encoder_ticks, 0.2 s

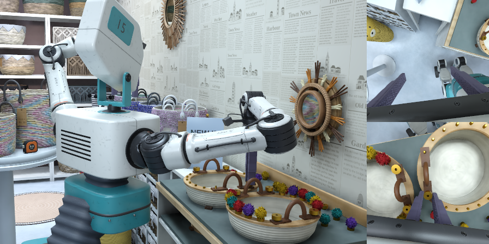R joints 117 62 -99 112 -72 99 93, 399 -289 908, 0 0 -100, 67 74 0, 24. L joints -3 143 36 87 -33 110 -152, 327 296 1156, 0 0 -100, 0 -100 0, 128. Torso joints 215. Base. Camera -646 -1027 1274, 70 70 -14, 71 -70 2
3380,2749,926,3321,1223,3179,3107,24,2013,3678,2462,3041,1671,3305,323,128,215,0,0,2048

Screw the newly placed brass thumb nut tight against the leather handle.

3396,2746,906,3320,1229,3172,3316,0,2013,3678,2462,3040,1671,3305,323,128,215,0,0,2048
